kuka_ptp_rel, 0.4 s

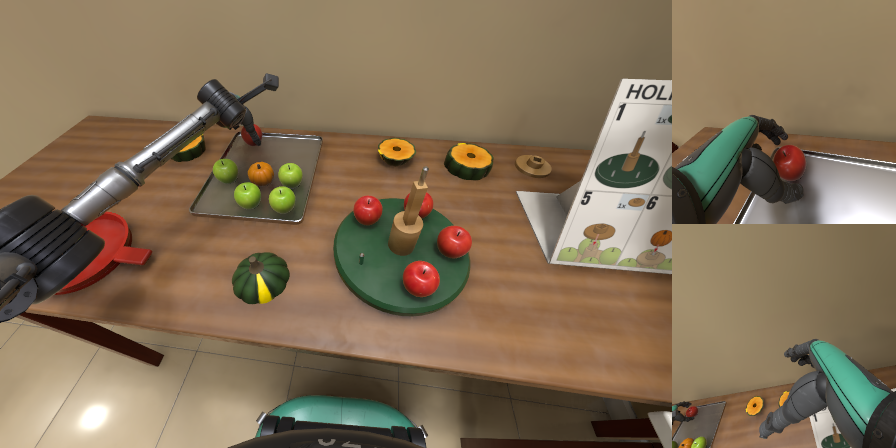R joints 78 70 -19 95 -91 82 -118, 517 -350 449, 33 71 -62, 91 -40 2, 96, tips 15 -12 123, 21 106 124, 4 106 125, -13 107 122, -28 104 102. L joints 65 33 -54 69 17 -59 76, 741 275 50, 37 -7 -93, -78 -57 -26, 69, tips 15 -4 125, 24 -88 126, 6 -89 126, -10 -40 66, -21 -39 59. Torso joints 246. Base. Head 4 44. Camera 133 6 432, 62 5 -78, 7 -100 -1

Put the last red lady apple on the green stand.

L: PTP_REL {A1 -0.78, A2 -0.19, A3 -0.10, A4 -0.43, A5 -0.72, A6 0.84, A7 0.60}
L: GRIP(57.8)
L: SET_thumb({thumb_x -0.2, thumb_y -5.1, thumb_z 0.0})
L: SET_index({index_x 0.0, index_y 3.0, index_z 0.0})
L: SET_middle({middle_x 0.0, middle_y 3.4, middle_z 0.0})
